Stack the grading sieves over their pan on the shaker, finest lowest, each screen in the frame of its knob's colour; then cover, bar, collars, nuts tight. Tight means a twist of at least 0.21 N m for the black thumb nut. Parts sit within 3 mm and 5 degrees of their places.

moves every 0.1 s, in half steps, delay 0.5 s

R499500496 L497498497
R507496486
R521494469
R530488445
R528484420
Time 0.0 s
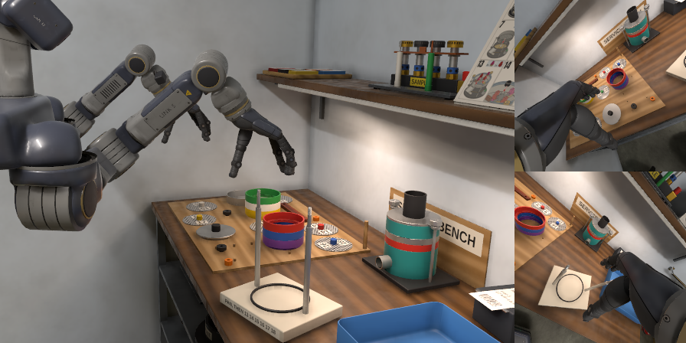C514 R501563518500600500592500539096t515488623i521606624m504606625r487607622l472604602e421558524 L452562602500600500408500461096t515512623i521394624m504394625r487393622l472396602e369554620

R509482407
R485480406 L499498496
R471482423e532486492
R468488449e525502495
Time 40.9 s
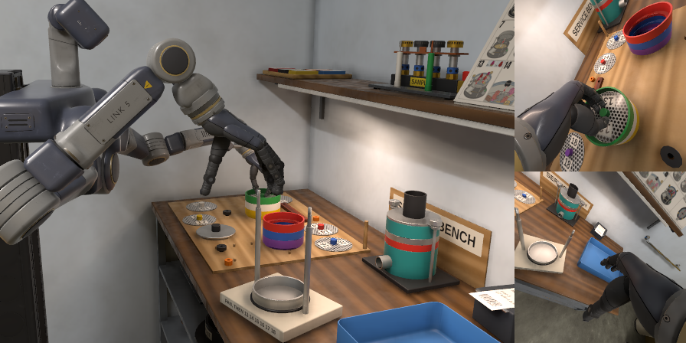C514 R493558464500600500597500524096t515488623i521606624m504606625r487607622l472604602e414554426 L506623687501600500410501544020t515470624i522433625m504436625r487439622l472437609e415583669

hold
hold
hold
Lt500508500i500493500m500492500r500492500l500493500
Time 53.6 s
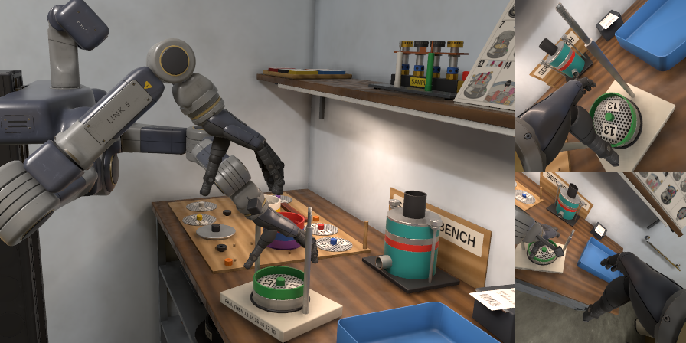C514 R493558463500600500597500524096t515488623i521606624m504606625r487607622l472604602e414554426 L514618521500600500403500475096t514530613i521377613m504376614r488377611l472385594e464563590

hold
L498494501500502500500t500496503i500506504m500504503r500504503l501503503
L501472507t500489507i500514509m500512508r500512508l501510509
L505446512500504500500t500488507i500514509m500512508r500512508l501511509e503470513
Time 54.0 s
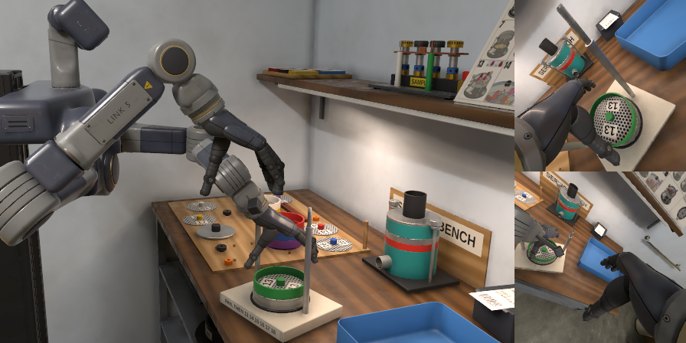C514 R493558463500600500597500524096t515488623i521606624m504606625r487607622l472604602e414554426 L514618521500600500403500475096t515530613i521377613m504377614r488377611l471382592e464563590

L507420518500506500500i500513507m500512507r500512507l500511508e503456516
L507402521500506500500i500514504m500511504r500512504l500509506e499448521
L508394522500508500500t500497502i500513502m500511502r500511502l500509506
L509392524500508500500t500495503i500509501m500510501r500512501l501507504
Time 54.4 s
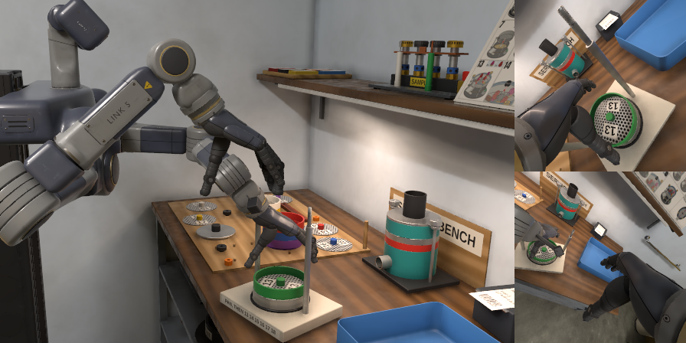C514 R493558463500600500597500524096t515488623i521606624m504606625r487607622l472604602e414554426 L515615521500600500403500476096t515525616i521383618m504382618r488381614l472385594e464562591

L510392525500508500500t500489503i500511500m500513500r500512500l501506503
L513396528500508500500t500487503i500511500m500512500r500512500l500508503e493450511
L517410540500512500500t500485502i500510500m500512500r500511500l500510503e493456526
L523430556500516500500i500511500m500512500r500512500l500508502e494472543
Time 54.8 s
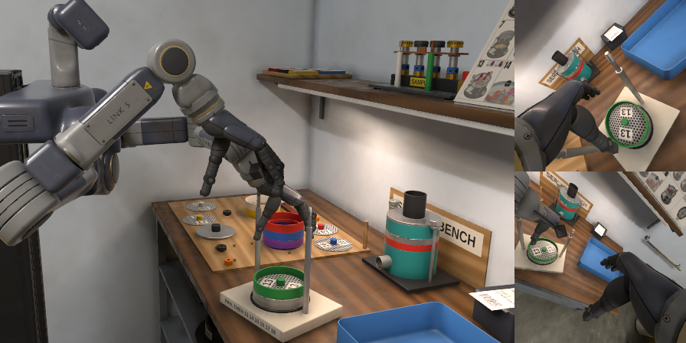C514 R493558463500600500597500524096t515488623i521606624m504606625r487607622l472604602e414554426 L517595525500600500402500482096t515516621i521402626m504397625r488398622l472398604e465551595

L534468576500518500500i500511500m500512500r500512500l500513501e497494565
L542500592500520500500t500496498i500505499m500510500r500505500l500512500
L542524598498518501500t500493499i500504500m500505500r500505500l500505500
L538536596499516498500t500490499m500503500l500503500
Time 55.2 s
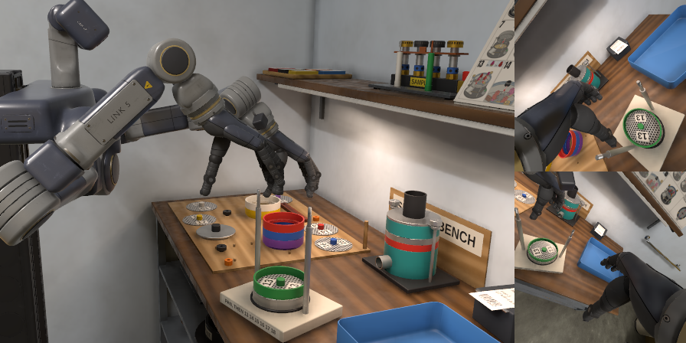C514 R493558463500600500597500524096t515488623i521606624m504606625r487607622l472604602e414554426 L520575530500600500401500487078t515505624i521414626m504411625r488411622l472407608e464543598

L534540591499514498500t500488500
L532542593500510500500t500496500i500503500m500502500e487532563
L531544594t501487498i500508498m500504499e483528558
L531544594500502500500t500498500i501500500m499500500e484532550
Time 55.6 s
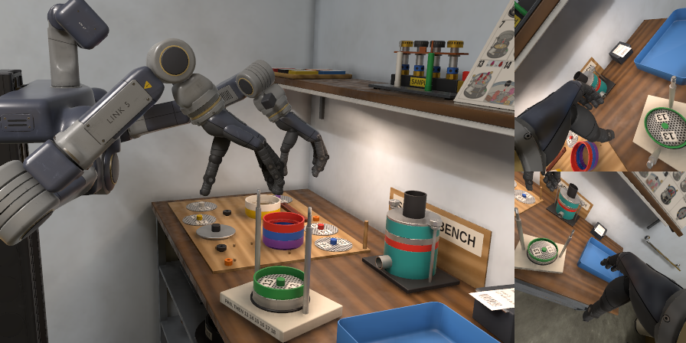C514 R493558463500600500597500524096t515488623i521606624m504606625r487607622l472604602e414554426 L528570548500600500400500502055t515495625i521424625m504425625r488423622l472422609e463541611

L529544595t500489498i500503499m500502499e484530544
L526544595500496500500t499501501i500496501m500498501
L525544596499492498500
L523544597499490498500
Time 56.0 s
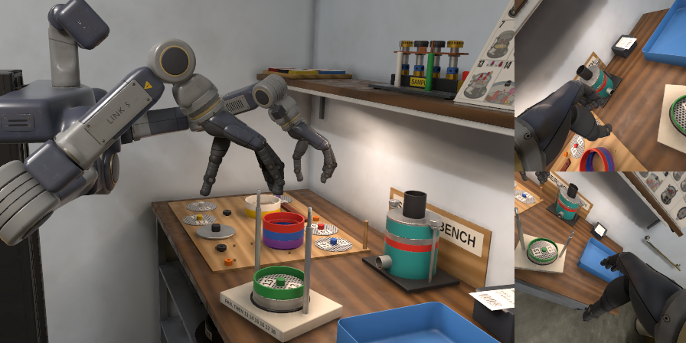C514 R493558463500600500597500524096t515488623i521606624m504606625r487607622l472604602e414554426 L536580568500600500401500511041t515484624i520428626m504427625r488426622l472424609e460549628

L520542597502488499500m500499500
L519542596502486499500i500499500e482520525
L518544597500482500500e484516521
L516544598500478500500e486518517
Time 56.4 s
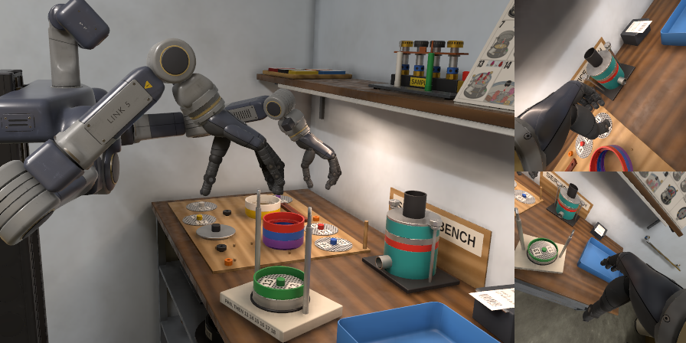C514 R493558463500600500597500524096t515488623i521606624m504606625r487607622l472604602e414554426 L543590589500600500400500510033t515477624i521429625m504428625r488426622l472424609e456555638

L514544599500476500500e489520512
L513542598500472500500e491516508
L512546596500470500500e494516502
L509554593502470499500e500522497
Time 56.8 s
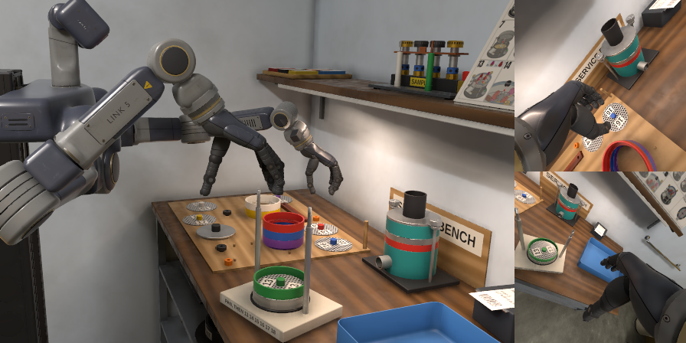C514 R493558463500600500597500524096t515488623i521606624m504606625r487607622l472604602e414554426 L548600611500600500400500500038t515480624i521427626m504427625r488426622l472424609e452562645

L507566577502472499500e501528492
L503578560502478499500e505530488
L502568540502484499500
L500550526500490500500
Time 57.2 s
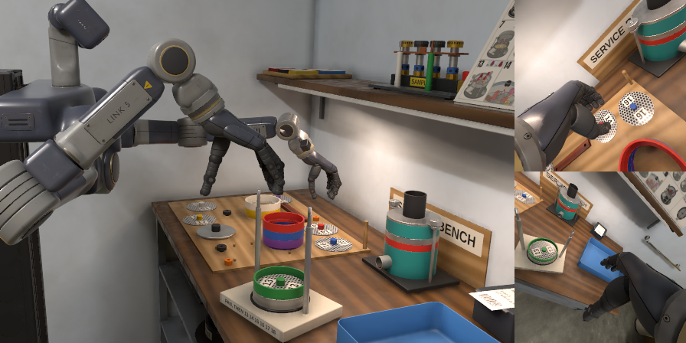C514 R493558463500600500597500524096t515488623i521606624m504606625r487607622l472604602e414554426 L551610632500600499402499480038t515480624i521427626m504427625r488426622l472424609e450565648

L498526510500496500500
L497506503
hold
hold
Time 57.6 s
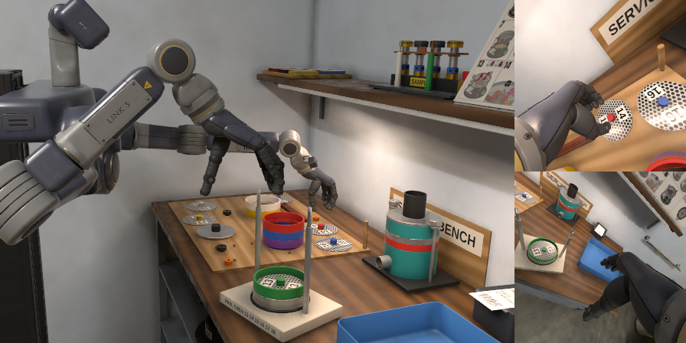C514 R493558463500600500597500524096t515488623i521606624m504606625r487607622l472604602e414554426 L553625648500600500408500462038t515480624i521427626m504427625r488426622l472424609e450571647

hold
L497516500t501496500i500502500m500501500r500503500l500503500
L496534501t501488498i500506499m500503499
L496540501t501495499i500503499m500502499
L497534500t501489498i500507499m500504499
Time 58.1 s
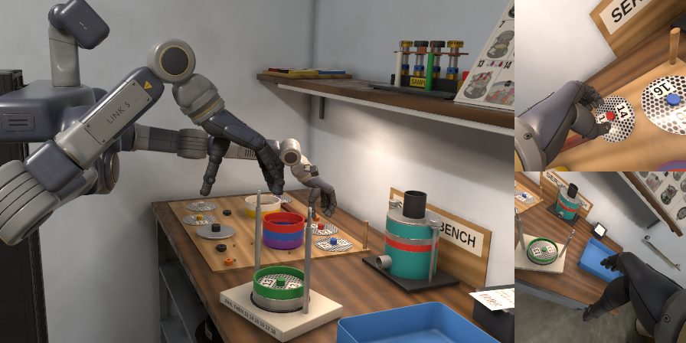C514 R493558463500600500597500524096t515488623i521606624m504606625r487607622l472604602e414554426 L553630650500600500409500459038t515480624i521427626m504427625r488426622l472424609e450574645

L497520500t499505501i500499501m500501501
Li500498501m500500501
hold
hold
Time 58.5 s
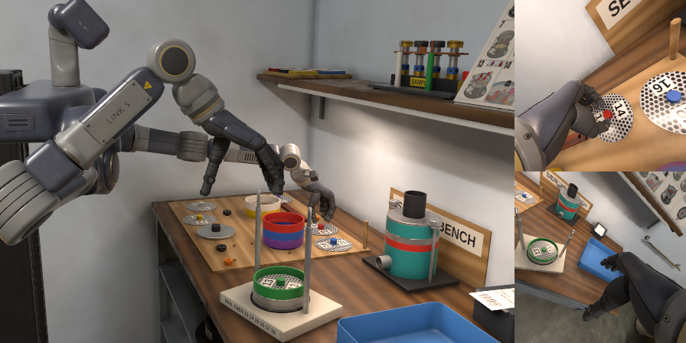C514 R493558463500600500597500524096t515488623i521606624m504606625r487607622l472604602e414554426 L553636650500600500409500459027t516472623i521431625m504429625r488429622l472427609e450577644

Lt500501500
hold
hold
Lt500492500i500506500m500509500r500509500l500509500
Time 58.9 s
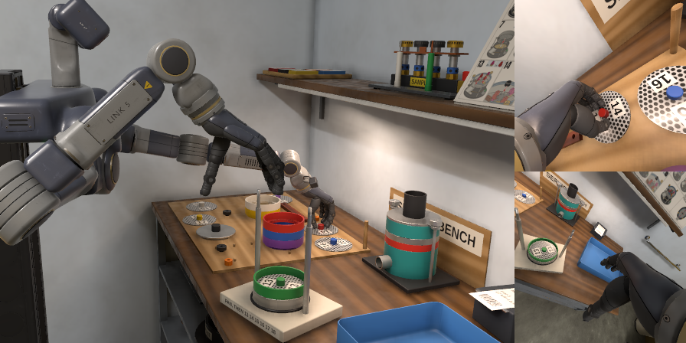C514 R493558463500600500597500524096t515488623i521606624m504606625r487607622l472604602e414554426 L553639650500600500409500459030t515475624i521431626m504430625r488429622l472427609e451578643

L497500500499498498500t500489500m500511500r500511500l500511500
Lt500493500i500506500m500506500r500506500l500505500
Lt500497500i500506500m500504500r500504500l500504500
Lt501497499i500503499m500502499r500505500l500506500
Lt502487496i500507497m500504498
Lt502478492i500510496m500505497
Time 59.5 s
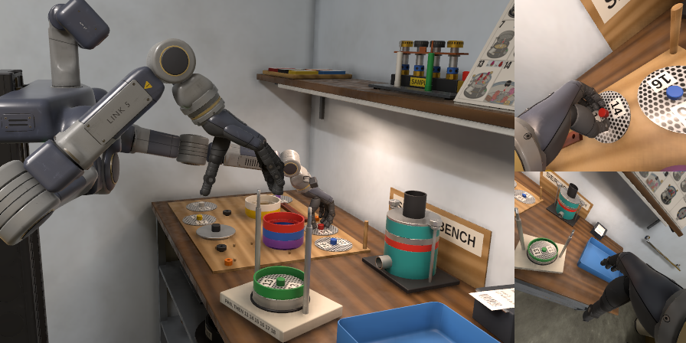C514 R493558463500600500597500524096t515488623i521606624m504606625r487607622l472604602e414554426 L553639650500600500409500458020t515470624i521434626m504437626r488436622l472434609e450578643

Lt502479492i499511496m500505498
L496496501t502479492i499512496m501506498
L496494501i499514496m501508498r500501500l500501500
L498492501m501508497
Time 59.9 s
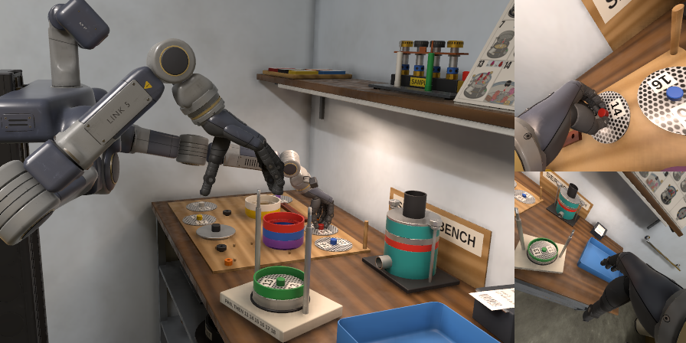C514 R493558463500600500597500524096t515488623i521606624m504606625r487607622l472604602e414554426 L553639650500600500409500458013t515467624i521438625m504440625r488442622l472441609e450578643

L498488501t502481493i499513496
L497472500t502484494i499511496m500507497
L494452499t502486495i499509497m500506498
L481430487500502500500t501488496i500508497m500505498e490466529
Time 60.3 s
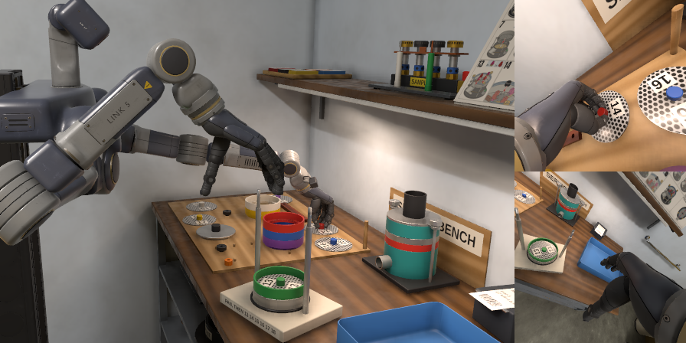C514 R493558463500600500597500524096t515488623i521606624m504606625r487607622l472604602e414554426 L553639650500600500409500458011t515465623i521437625m504440625r488443622l472442609e450578644

L467418473t501489496
L453418458500500500500t501490497
L441428447m500504498
L429452436t501487496m500505498e471482534
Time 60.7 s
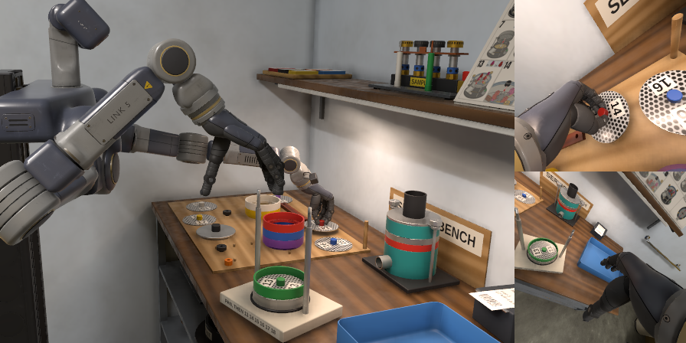C514 R493558463500600500597500524096t515488623i521606624m504606625r487607622l472604602e414554426 L553635650500600500409500458011t515465624i521438626m504440625r488444622l472443609e450577644

L420474428t501486495i499508497e469492531
L418490425t501485495i499509497m501505498r500501500e475498523
L420496428e481502515
L435498442t502484495i499511497m501506498e489500509
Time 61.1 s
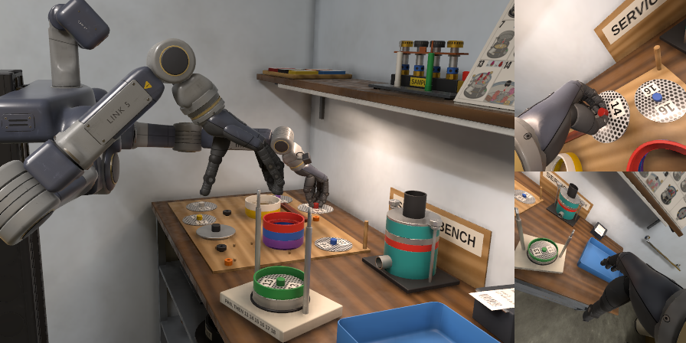C514 R493558463500600500597500524096t515488623i521606624m504606625r487607622l472604602e414554426 L546618643501600500409501459012t515466624i522438625m504440625r488444622l472443609e445570653

L453500458
L474500478
Lt501485495i499510497
Lt501487495i500509497
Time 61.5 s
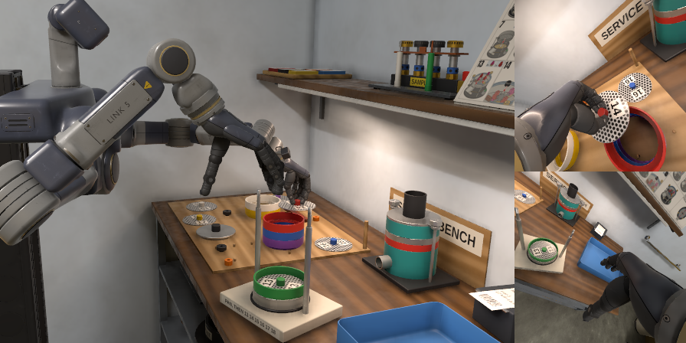C514 R493558463500600500597500524096t515488623i521606624m504606625r487607622l472604602e414554426 L527613626501600500409501459012t515466624i521438625m504440625r488445622l472443609e437568660

Lt501488497i500508498m500505498
Lt501489497
L497498500t501490497
Lt501491497i499507498
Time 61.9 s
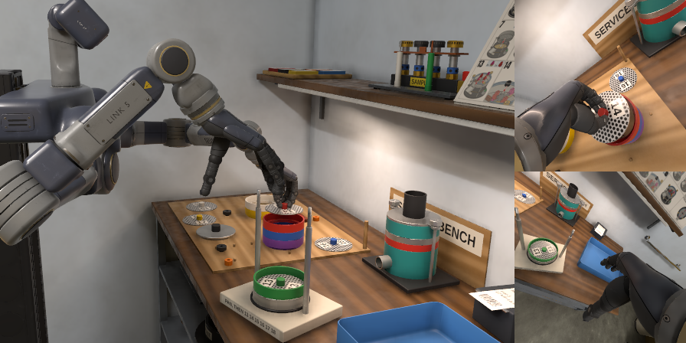C514 R493558463500600500597500524096t515488623i521606624m504606625r487607622l472604602e414554426 L521613620501600500409501459011t515466624i521438625m504440626r488445622l472443609e436568661

Lt501492498i499506498m500504498
Lt501493498i499505498
hold
Li500504499m501503499
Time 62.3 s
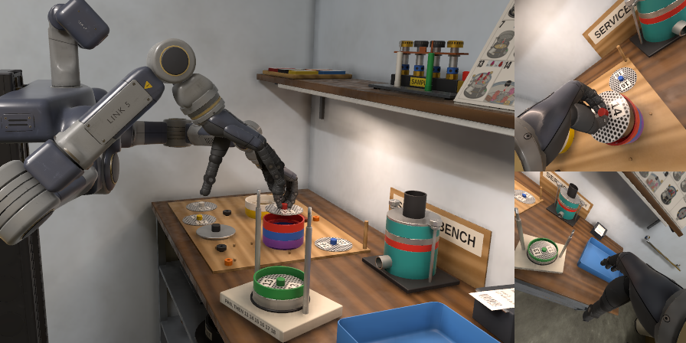C514 R493558463500600500597500524096t515488623i521606624m504606625r487607622l472604602e414554426 L521613620500600500409500459012t515466624i522438626m504440626r488445622l472443609e437568661

Lt501491497i500505498
Lt501490497i500506498
hold
Lt501488496i499507498m500504498
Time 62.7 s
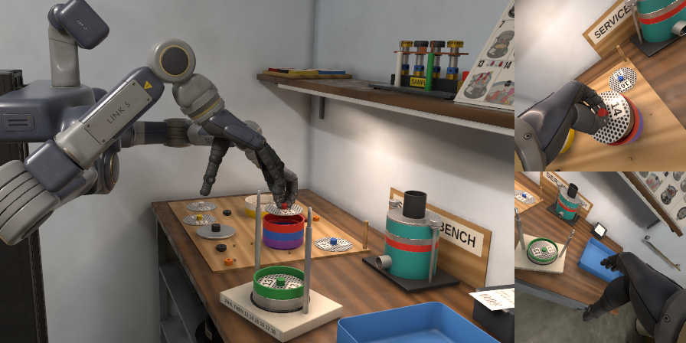C514 R493558463500600500597500524096t515488623i521606624m504606625r487607622l472604602e414554426 L521613620500600500409500459012t515467624i521438625m504441625r488445622l472443609e437568661

Lt501487496i499508498m500505498
hold
L498504501503500500500
L497512500507500502500
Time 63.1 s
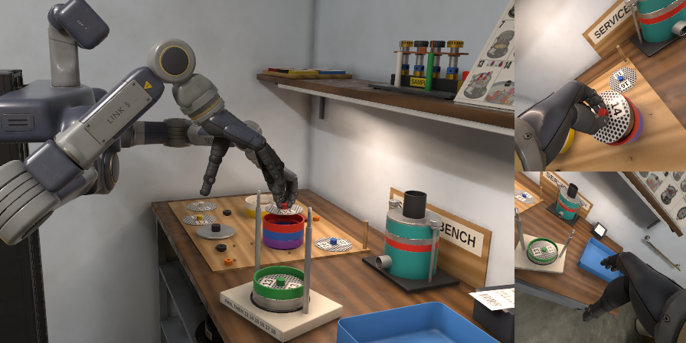C514 R493558463500600500597500524096t515488623i521606624m504606625r487607622l472604602e414554426 L521613620500600500409500459012t515467624i521438625m504440626r488445622l472443609e437568661

L497518500508500504500t500488496
L497520500509500505500t500489497i499507498
L496520501508500504500m500504498
L496518501t501490497
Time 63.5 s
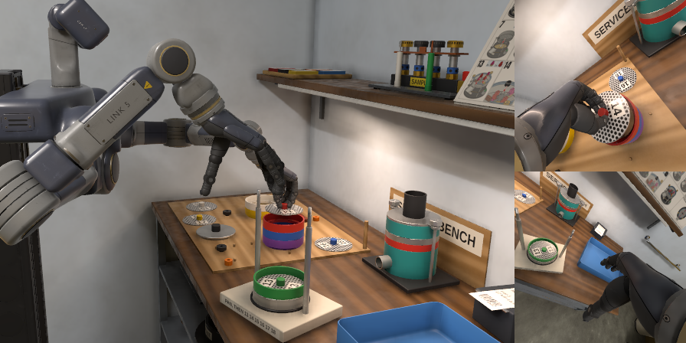C514 R493558463500600500597500524096t515488623i521606624m504606625r487607622l472604602e414554426 L521613620500600500409500459012t515466624i521438626m504440625r488445622l472443609e437568661

L499514498t500494498i500505498
L500510497m501503499
L500510497499500498500i500504499
L497514500492500496500t501491498i500505499
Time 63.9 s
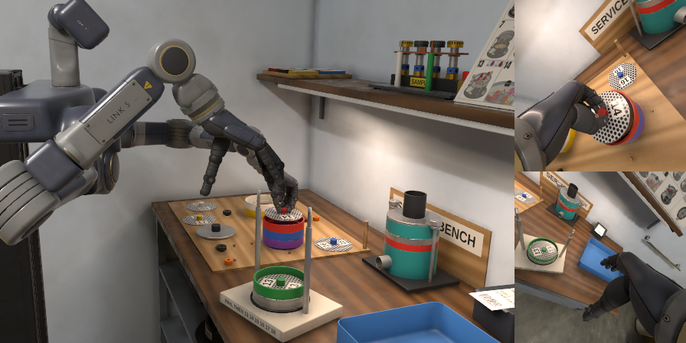C514 R493558463500600500597500524096t515488623i521606624m504606625r487607622l472604602e414554426 L521618620497600507409500459012t515466624i521438626m504440625r488445622l472443609e439569659

L497518503489500496500t501489497i500506499m500504499e485514510
L497518503492500496500e488512507
L497514503495500497500t501491497i499506498m500504498e491510505
Lt501493498i499505498
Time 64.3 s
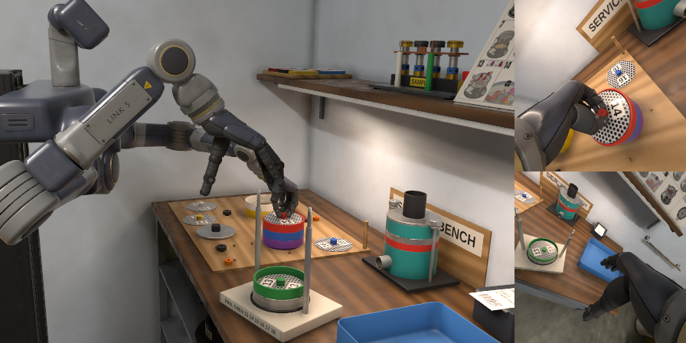C514 R493558463500600500597500524096t515488623i521606624m504606625r487607622l472604602e414554426 L521621619497600507409500459013t515467624i521438625m504440625r488445622l472443609e439571658

Lt501494498
Lt501493498i500504499m500503499
Lt501491498
Lt501490497i500505498
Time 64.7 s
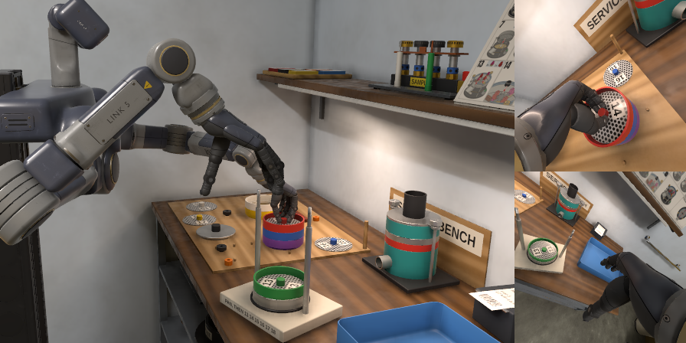C514 R493558463500600500597500524096t515488623i521606624m504606625r487607622l472604602e414554426 L521625619500600501409500459012t515467624i521438626m504440626r488445622l472443609e437573660

Lt500492498i499504499
Lt500498500i500502500m500501500
Lt500501500i500499500m500499500r500499500l500499500
Lt500503500i500498500m500498500r500497500l500497500
Lt500504500i500497500m500497500r500496500l500496500
L497486503t500504500i500496500m500496500r500495500l500495500
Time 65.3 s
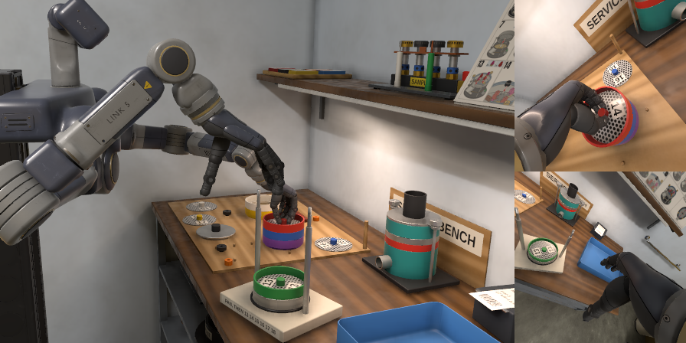C514 R493558463500600500597500524096t515488623i521606624m504606625r487607622l472604602e414554426 L521625619500600501409500459013t515467624i521438625m504440626r488445622l472443609e436574660

L497470503t500511500i500489500m500487500r500486500l500484500
L497464500t500514500i500486500m500484500r500481500l500483501
L497466500l500487500
L498478501r500491500l501492499
L498492501
